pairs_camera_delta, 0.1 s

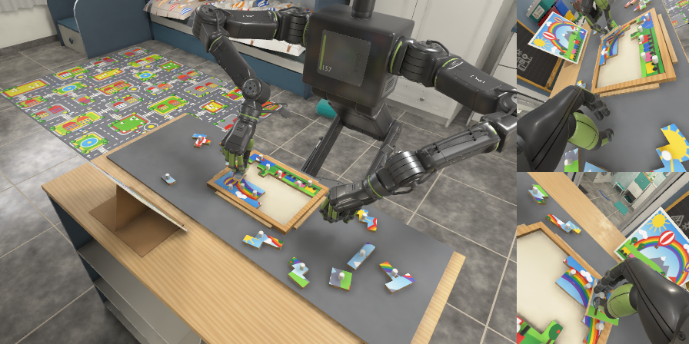R -49 -14 1016, -3 76 65, -49 56 -67, 5, tips 15 35 125, 24 54 125, 6 56 125, -10 40 63, -22 39 57. L 208 117 893, -3 76 65, 98 14 -12, 22, tips 15 -28 124, 24 -66 126, 6 -66 125, -10 -40 66, -21 -39 59. Base. Camera 732, 3 -76 -65

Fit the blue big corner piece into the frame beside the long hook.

R: position x=+52 y=+15 z=-16 rotation rx=-0.1 ry=+4.2 rz=+3.6 grip=-5 thumb thumb_x=+0 thumb_y=+3 thumb_z=+0 index index_x=+0 index_y=-1 index_z=+0 middle middle_x=+0 middle_y=-2 middle_z=+0 ring ring_x=+0 ring_y=+0 ring_z=+1 little little_x=+0 little_y=+0 little_z=+0 | L: position x=+30 y=+33 z=-33 rotation rx=+0.1 ry=-0.1 rz=-0.7 grip=+1 thumb thumb_x=+0 thumb_y=+0 thumb_z=+0 index index_x=+0 index_y=+0 index_z=+0 middle middle_x=+0 middle_y=+0 middle_z=+0 ring ring_x=+0 ring_y=+0 ring_z=-1 little little_x=+0 little_y=+0 little_z=+0 | base forward=+0 left=+0 turn_left=+0.0
